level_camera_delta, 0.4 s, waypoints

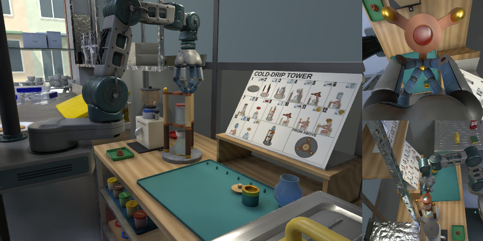R 29 113 1051, 0 100 0, 93 0 -38, 14, tips 0 -16 156, 17 0 156, 0 17 156, -16 0 156. Base. Camera 1192, 0 23 97, 100 0 0

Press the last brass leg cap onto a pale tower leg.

R500502500500498501487t500501499i497500498m500498499r502500499 B500500500
